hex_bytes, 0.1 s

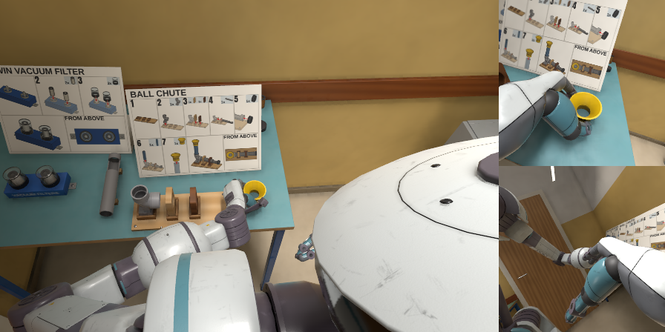R 216 798 255, -72 32 -61, -69 -38 62, 119, tips 21 -14 152, 30 130 154, 6 130 154. L 61 985 581, 53 76 38, 58 0 -81, 26, tips 24 -26 152, 23 -91 154, 9 -54 85. Base. Camera 1803, 4 81 58, 100 -5 0

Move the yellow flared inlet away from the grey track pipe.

800800800800800800000800800800800800800800800800800800800800800800E7F8008008008008008008008017F1800800800
